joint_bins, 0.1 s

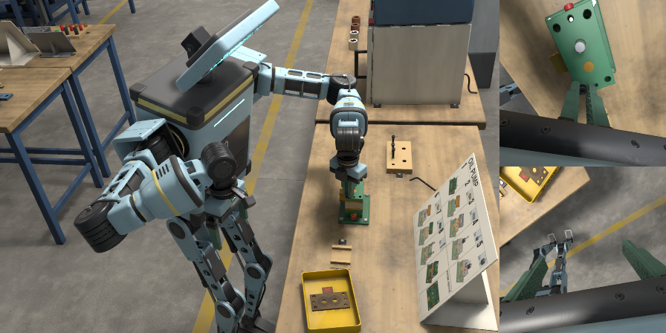R joints 119 74 -83 121 -73 108 -130, 340 -360 321, -1 0 -100, 0 -100 0, 110. L joints 88 30 -84 99 78 -92 144, 451 117 113, 0 2 -100, 97 -26 -1, 12. Torso joints 503. Base. Camera 956 -1090 1196, -48 65 -59, 85 52 -11

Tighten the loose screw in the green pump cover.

128 128 128 128 128 128 128 255 131 128 125 128 130 130 86 0 128 128 128 128
